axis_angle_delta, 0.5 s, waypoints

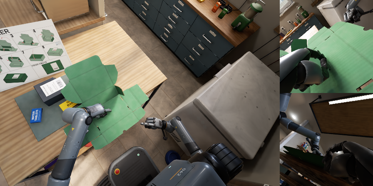R 342 -179 748, 60 74 -31, 23 22 95, 0, tips 35 78 94, 30 110 121, 6 40 65, -13 37 59. L 533 32 806, 0 -7 -100, -4 100 -7, 0, tips 35 -77 94, 30 -110 120, 6 -40 64, -13 -38 59. Base. Camera 310 90 1645, 23 -38 -89, -57 -80 20

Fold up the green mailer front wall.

right position: 2.2 6.4 -3.8; rotation: 0.38 -0.82 -0.42 5.3; index: 0.0 0.0 0.0; middle: 0.0 0.0 0.1; ring: 0.0 0.0 0.1
left position: 0.0 0.2 -0.8; rotation: 1.00 0.07 -0.06 2.0; thumb: 0.0 -0.1 0.1; index: -0.1 1.0 0.3; middle: 0.0 0.0 0.0; ring: 0.0 0.0 0.0
base: 0.0 0.0 0.0
